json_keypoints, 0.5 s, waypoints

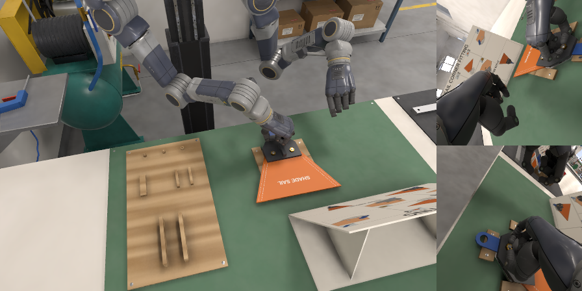R 396 203 11, 0 0 -100, 21 98 0, 2, tips 13 35 106, 19 60 108, 6 44 64, -10 41 57, -22 41 52. L 400 375 95, 34 18 -92, -83 52 -20, 9, tips 18 -30 106, 18 -64 108, 6 -43 74, -10 -40 66, -21 -39 60. Base. Camera 909 -79 699, -61 11 -78, 22 98 -3
{"right": {"points": [397.0, 202.7, 131.3, 394.2, 192.4, 11.3, 398.7, 213.6, 11.4], "thumb": [13.1, 35.2, 106.0], "index": [18.7, 59.7, 108.3], "middle": [6.2, 44.0, 63.7], "ring": [-9.5, 41.2, 57.1], "little": [-21.7, 41.5, 51.6]}, "left": {"points": [359.3, 353.9, 206.0, 388.2, 382.8, 92.3, 412.1, 367.8, 98.2], "thumb": [17.7, -29.7, 106.0], "index": [17.7, -64.1, 107.9], "middle": [6.2, -43.1, 73.9], "ring": [-9.7, -40.1, 66.2], "little": [-21.4, -39.1, 59.6]}, "base": [0.0, 0.0, 0.000]}

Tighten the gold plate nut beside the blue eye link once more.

{"right": {"points": [397.8, 202.2, 130.7, 394.1, 188.3, 10.7, 400.2, 216.4, 10.7], "thumb": [12.1, 30.5, 106.6], "index": [17.2, 65.4, 108.8], "middle": [6.2, 43.5, 64.2], "ring": [-9.2, 40.8, 57.3], "little": [-21.3, 41.5, 51.6]}, "left": {"points": [359.5, 353.8, 206.0, 388.3, 382.8, 92.2, 412.6, 367.5, 98.2], "thumb": [18.0, -29.9, 105.9], "index": [17.7, -63.7, 107.9], "middle": [6.2, -43.2, 73.4], "ring": [-9.7, -40.1, 66.4], "little": [-21.3, -39.1, 58.7]}, "base": [0.1, 0.0, 0.000]}
